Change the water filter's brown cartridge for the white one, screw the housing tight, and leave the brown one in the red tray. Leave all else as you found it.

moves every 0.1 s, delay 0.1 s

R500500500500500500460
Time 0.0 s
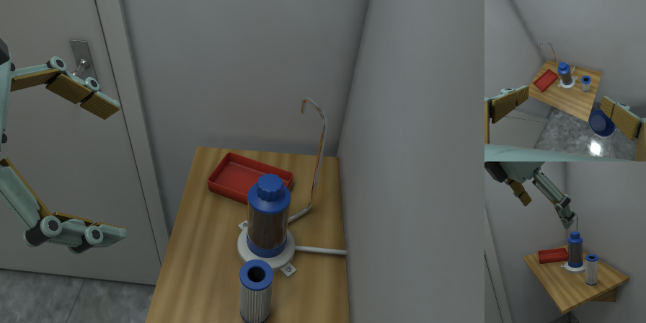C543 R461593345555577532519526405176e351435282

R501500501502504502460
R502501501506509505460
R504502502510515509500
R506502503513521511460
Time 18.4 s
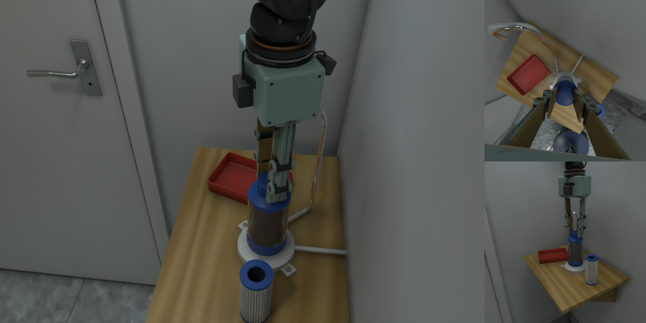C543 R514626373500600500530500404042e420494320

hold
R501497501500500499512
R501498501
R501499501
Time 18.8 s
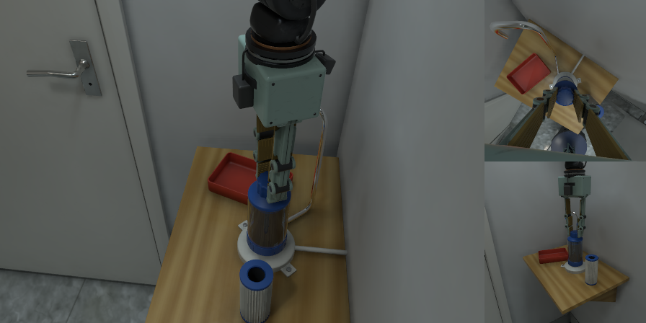C543 R514626373500600500530500405044e420494320

R501499501500502500500
R500501500500516500500
R499501499500532500500
R499500499500539500500
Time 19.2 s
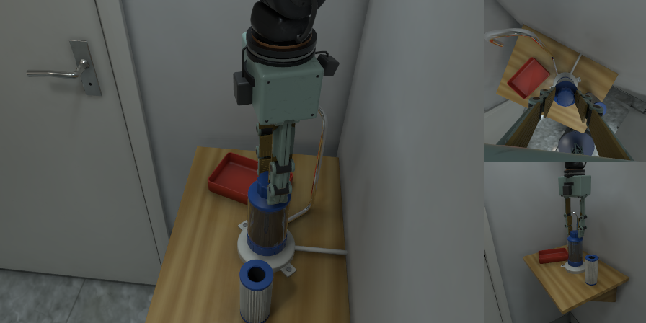C543 R514626373500600500505500400055e420494320

R500499500500539500500
R500500500500539500500
R500501500500539500500
R500500500501539500500
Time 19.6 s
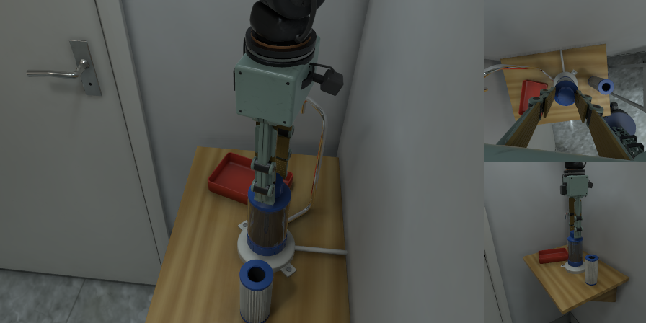C543 R514626373500600500448500415055e420494320

R500500500501539500500
R500499500500539500500
R500500500500539500500
R500500500500539500500
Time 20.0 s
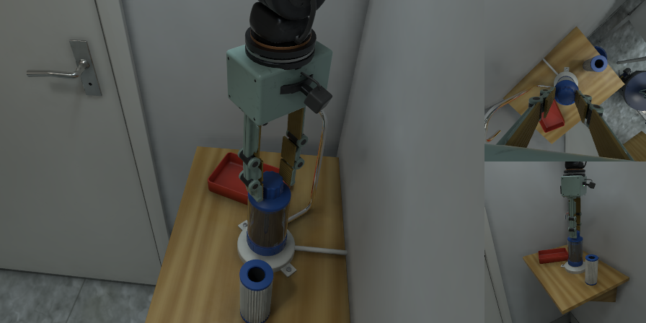C543 R514626373500600500409501459055e420494320

R500500500500539500500
R500500501500539500500
R499500500500539500500
R500500499500539500500
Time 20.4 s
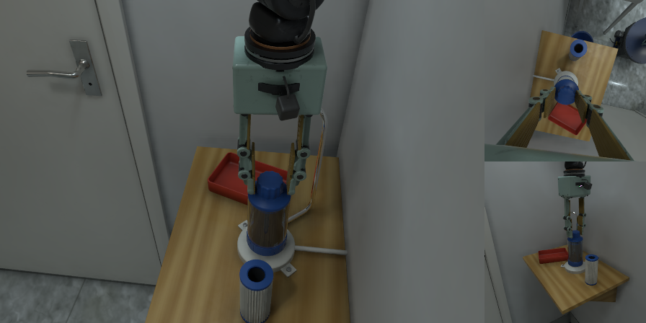C543 R514626373501600500402501519055e419494320

R500500500500539500500
R500500500500539501500
R500500500501539500500
R500500500500539500500
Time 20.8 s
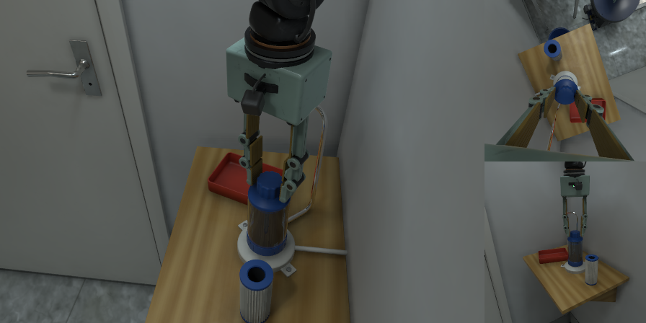C543 R514626373500600500424500565055e420494320

R499500500500539500500
R500500500500539500500
R500500499500539500500
R500500500500539500500
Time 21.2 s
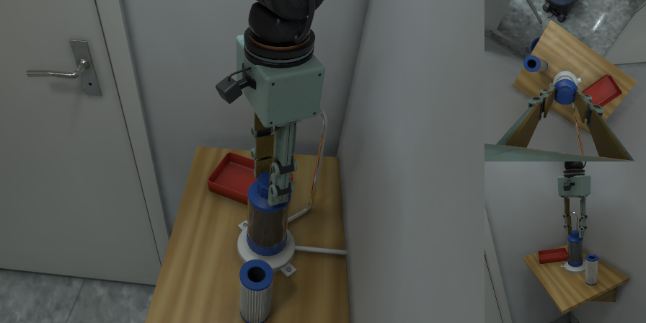C543 R514626373500600500482500598055e420494320

R500500500501539500500
R500500500501538500500
R500499500500539500500
R500500501500539500500
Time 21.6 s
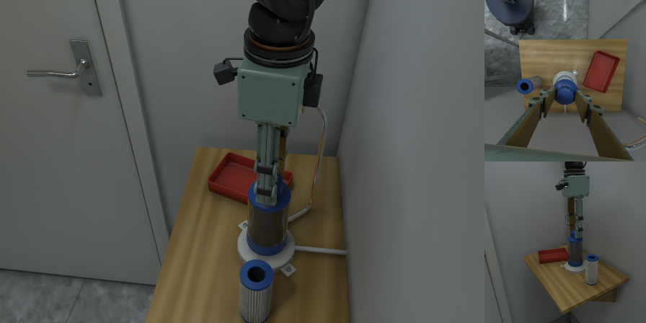C543 R514626373500600500541500591055e419494320

R500500500500539500500
R500500499500539500500
R500501500500533500500
R499500500500517500500
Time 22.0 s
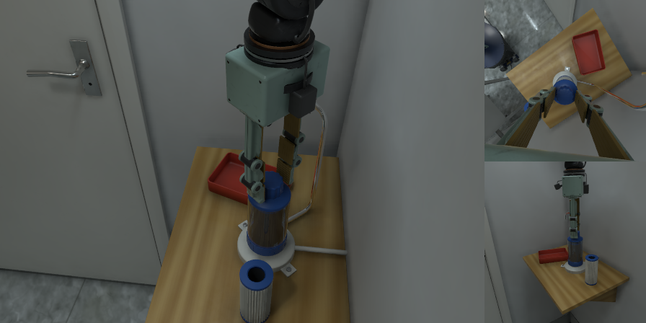C543 R514626373501600500581500559055e419494320

R500500500500504500500
hold
R500500500500500500479
hold
hold
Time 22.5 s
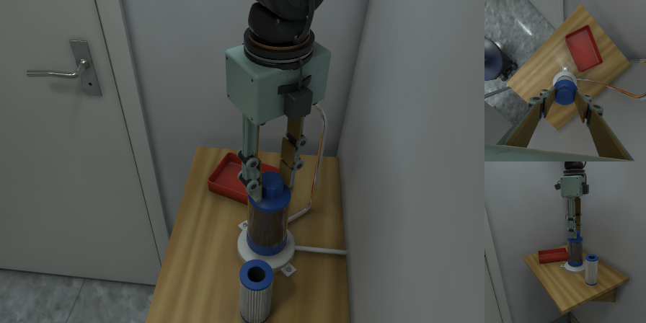C543 R514626373501600500586500551054e419494320

hold
hold
hold
R501500500500493500500
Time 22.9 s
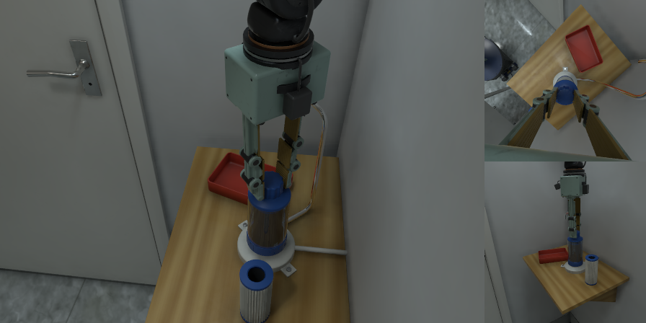C543 R514626373501600500586500551042e419493320

R501500500500478500500
R501500500500466500500
R501500500500461500500
R501500500500460500500
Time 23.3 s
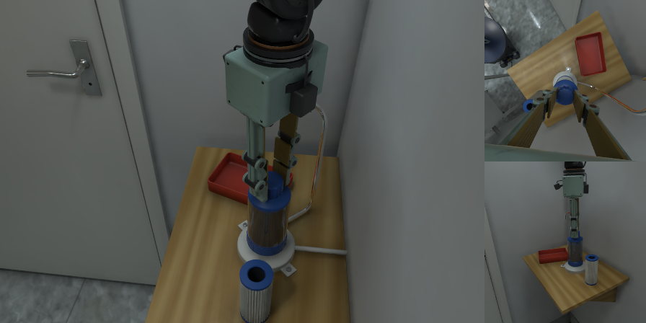C543 R514626373500600500562500578042e419493320

R501500501500460500500
R501500501500461500500
R501500500500460500500
R501500500500460500500
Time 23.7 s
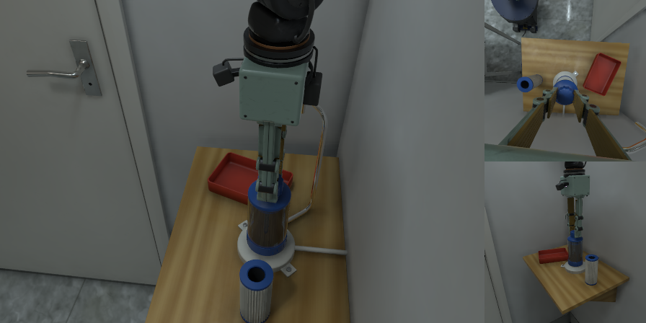C543 R514626373500600500514500599042e419493319

R501500500500460500500
R501500501500461500500
R501500501500461500500
R501500501500460499500
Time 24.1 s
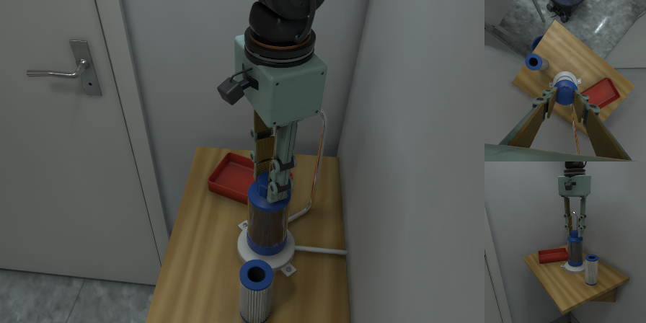C543 R514626373500600500449500586042e420494320

R500500500500460499500
R501500500500460499500
R501500501500460499500
R501500501500461499500
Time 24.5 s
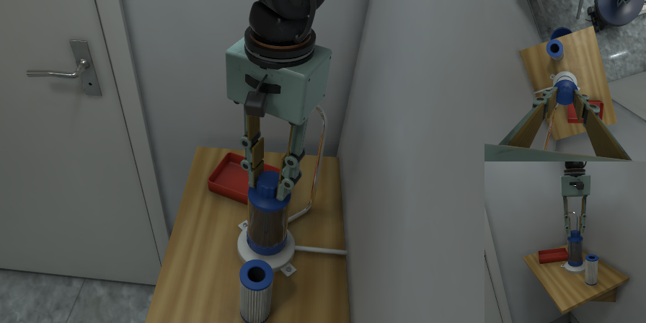C543 R514626373500600500412500548042e420494319

R500500501500461499500
R500500501500460499500
R501500501500460499500
R501500500500461499500
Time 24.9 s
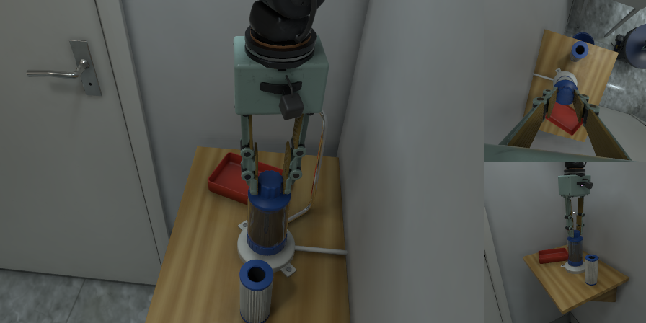C543 R514626373500600500402500482042e420494320

R500500500500461499500
R500500501500461499500
R500499501500461499500
R500499501500461499500
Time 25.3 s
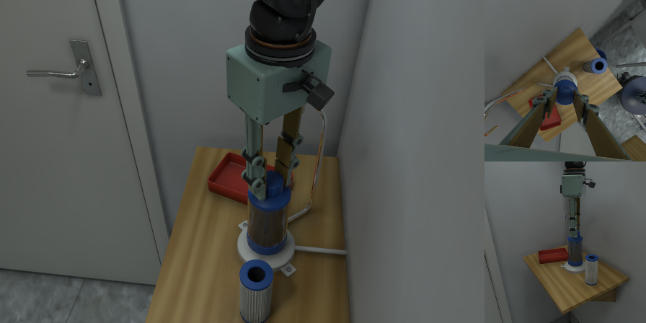C543 R514626373500600500429500429042e420494320

R500498500501461500500
R500498500501461500500
R500498500501461500500
R500497501501461499500
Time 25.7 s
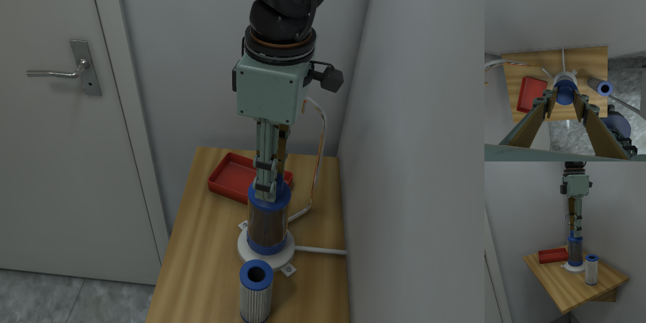C543 R514626373500600500482500402042e420494320

R500497501501461499500
R500497500501471500500
R500497500501487500500
hold
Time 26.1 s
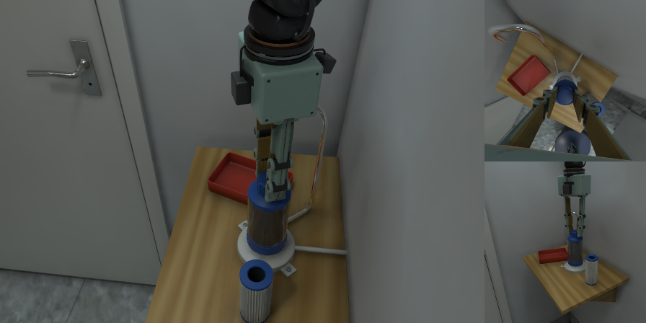C543 R514626373500600500530500405042e419493320

hold
R500498500501500500512
R500499500
hold
